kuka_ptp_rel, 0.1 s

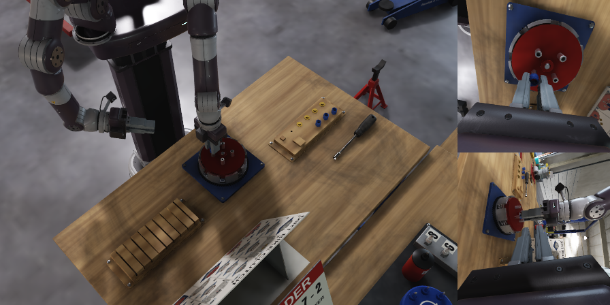R joints 53 43 80 67 -106 -76 81, 315 -179 1039, 56 81 -19, 12 15 98, 12. L joints -31 55 31 66 -1 27 -48, 441 -40 967, 0 1 -100, 98 18 0, 18. Torso joints 930. Base. Camera 1194 -457 2173, -48 30 -82, 56 83 -2

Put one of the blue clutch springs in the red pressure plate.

L: PTP_REL {A1 0.02, A2 0.16, A3 0.01, A4 -0.10, A5 0.00, A6 -0.07, A7 -0.02}
L: GRIP(0.4)
